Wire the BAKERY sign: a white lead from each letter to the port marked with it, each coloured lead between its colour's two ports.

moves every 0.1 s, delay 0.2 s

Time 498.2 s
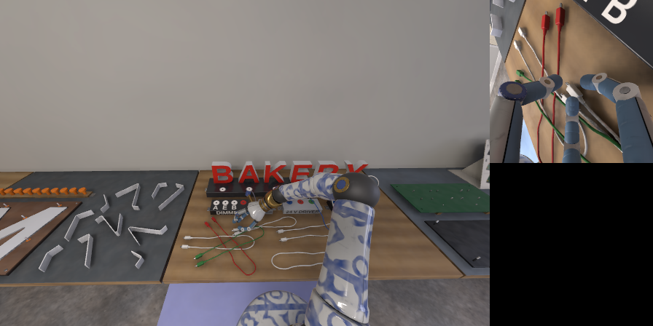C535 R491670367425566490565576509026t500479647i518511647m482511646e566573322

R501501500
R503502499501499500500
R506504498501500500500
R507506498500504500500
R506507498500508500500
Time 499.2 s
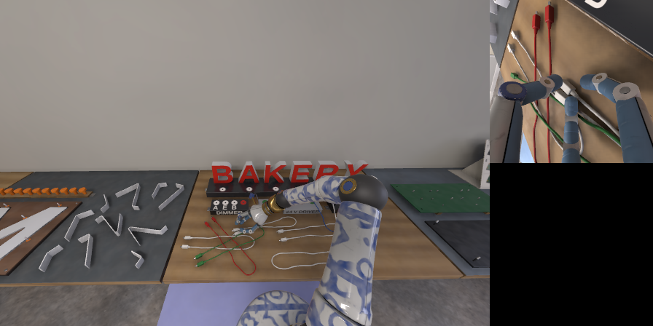C535 R494673367425566496565575504026t500479647i518511647m482510647e569573320

R499504505m501500500
R499503505
R499502504m502501500
Rm502502500
R499502500m502503500
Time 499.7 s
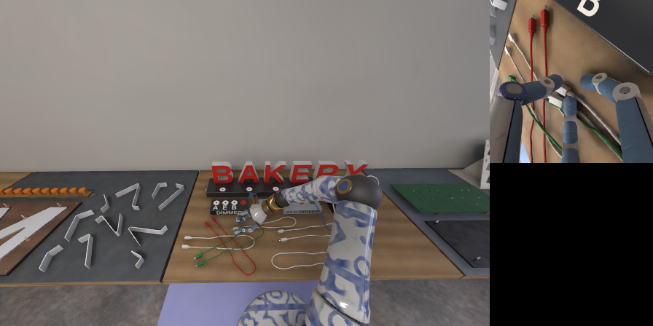C535 R493674369425566496565576504026t500479647i518511647m481508646e568575322

hold
Ri500500499
Rm502504500
Rm502504501
R500501500500499500500t500502500i499499500m503502500
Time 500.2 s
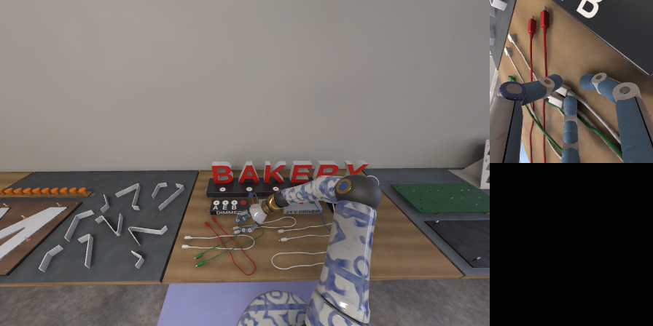C535 R493674369425566496566575504025t500479647i517510646m482509646e568575322

R499502499500494500500t500503499i496498499m504499499
R498502497501489500500t500506498i493496497m507497497
R497502496501487500500t500505498i493496497
R497502496500487500500m505498498
R495502497500486500500t500497502i504502503m496503503
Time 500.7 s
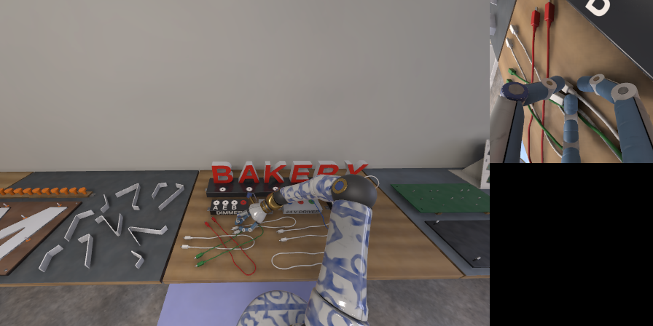C535 R492674368426566487564575513013t500484645i512507644m488507644e566577324

R494502497500487500500m494504503
R493502496500490500500m493505504
R493502496500493500500m494504503
R495502498m494504503
Rm494504503
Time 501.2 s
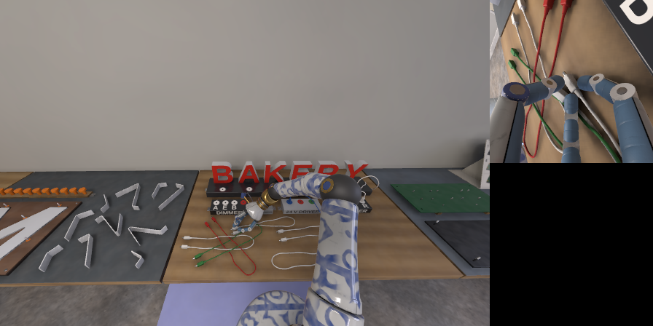C535 R490675366430566473561575524019t500482647i515509647m486508646e562580328

hold
Rm494505502
R499502499
R498502498
R496503498499501500500
hold
Rm495505503
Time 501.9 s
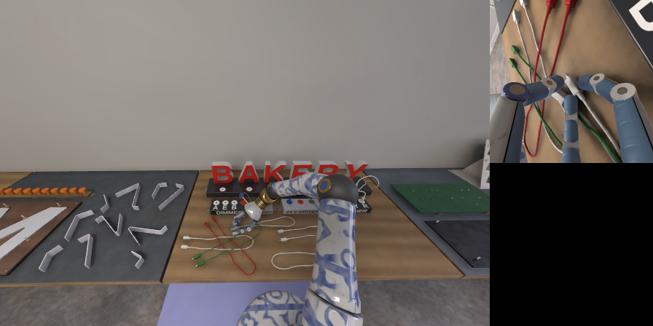C535 R489675365430566471561575526021t500481647i516509647m484508646e560580329

hold
Rm496506503
Rt500504500i497499500m500502502
Rt500506500i495497500m504499501
Rm505498500
Rt500503499i495498498m505498498
Rt500507497i491495495m510496495
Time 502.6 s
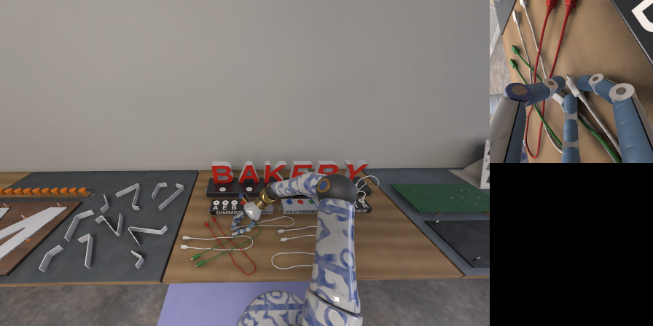C535 R488675365431566471561575525017t500484647i514508647m485508647e560580329

Rt500501500i498500499m503500499
Rm503501500
R500502500i498501500
Ri497501500m504501500
R500500500
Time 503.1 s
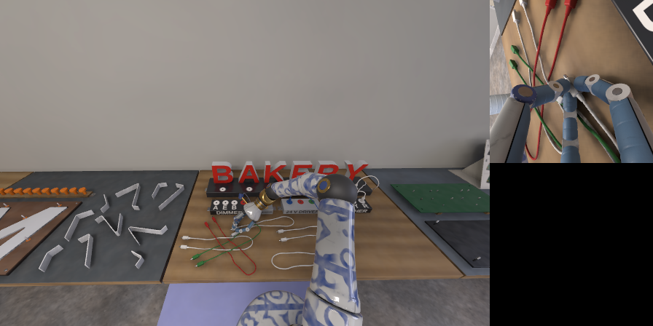C535 R488675365430566471561575525010t500489646i513506647m487505647e560580329

R499497500i496501499m504502499
R499493500i495500499m505502499
R500489500i495500498
R501483500m505500498
R500478500i494499498
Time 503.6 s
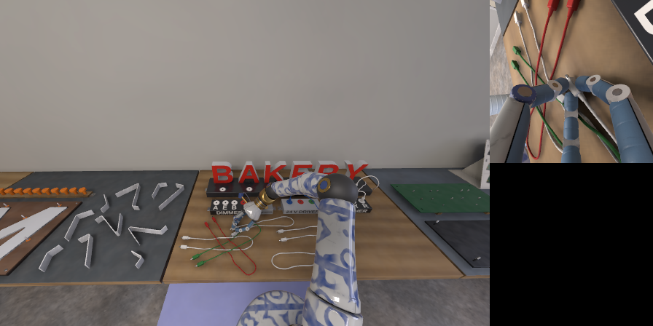C535 R488673365430566471561575525011t500488647i513507648m488507648e560578328

R500479499i494499498
R500485499i494498497m505499497
R500492500i493498497m506498497
Re504500499
Ri493499497
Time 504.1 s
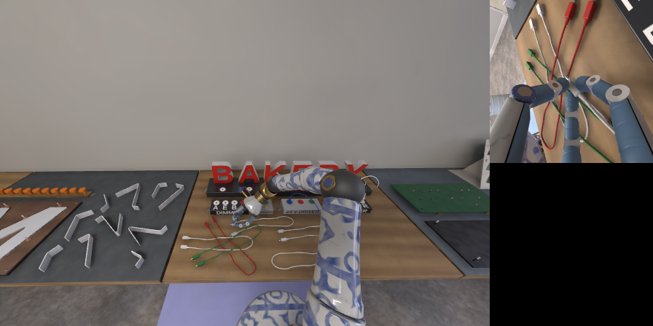C535 R488664365430566471561575525011t500488647i512507648m488508647e559573324

hold
Rm507498497
R500500500t500502500i495499498m504499498
R499495503502500496500t500505498i492496496m508496496
R497489507505499490500t500510495i485492492m514492492
